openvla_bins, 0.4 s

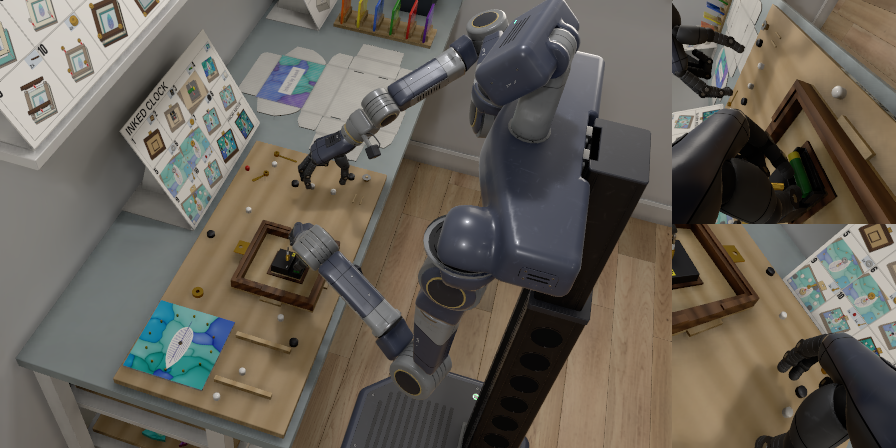R -25 -103 1764, -6 67 74, -99 5 -13, 67, tips 15 6 125, 24 88 126, 6 88 126, -10 41 66, -21 39 59. L -79 81 1628, -43 52 74, -31 69 -66, 2, tips 14 -31 123, 17 -52 121, 6 -44 70, -10 -41 62, -21 -39 56. Base. Camera 1330, 6 -67 -74

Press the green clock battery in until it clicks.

128 128 128 128 128 128 177 128 128 128 128 128 128 128 128 128 128 128 128 128 128 128 127 129 126 127 127 128 0 129 126 127 129 131 127 128 128 126 128 127 126 128 128 127 128 128 128
